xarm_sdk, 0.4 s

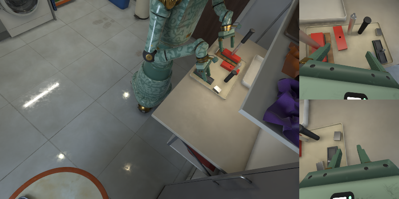R 432 -138 979, 64 11 -76, 16 -99 0, 47. L 385 181 1007, 66 -18 -73, -26 -97 0, 110. Base. Camera 509 -954 1742, -23 46 -86, 71 68 18
right.set_servo_cartesian([432.1, -138.4, 979.5, -179.8, -40.2, 9.1])
right.set_gripper_position(364)
left.set_servo_cartesian([385.4, 181.4, 1006.8, -180.0, -43.0, -15.1])
left.set_gripper_position(850)
base.move(0.0, 0.0, 0.0)

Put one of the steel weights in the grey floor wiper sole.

right.set_servo_cartesian([492.6, -84.1, 948.8, -179.5, -36.9, 0.5])
right.set_gripper_position(366)
left.set_servo_cartesian([385.1, 181.0, 1007.1, -180.0, -43.1, -15.2])
base.move(0.0, 0.1, 0.0)
